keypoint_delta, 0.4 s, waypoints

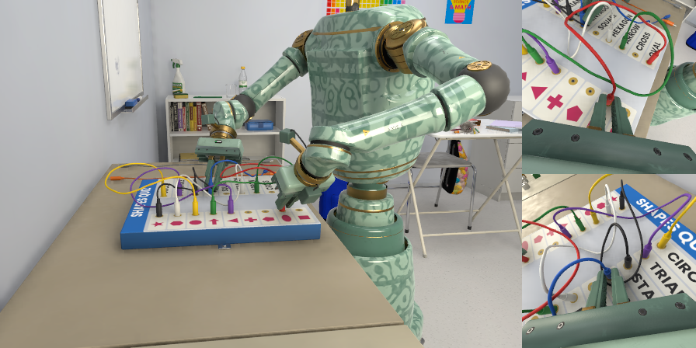R -116 300 1013, -14 70 -70, -98 0 20, 10. L 53 301 883, -33 71 63, 88 -1 47, 11. Base. Camera 359, 0 26 97, 100 -1 0

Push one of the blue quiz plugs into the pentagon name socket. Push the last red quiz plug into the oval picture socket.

R499502498491503505511503501 L499501501492501494511501504 B500500500
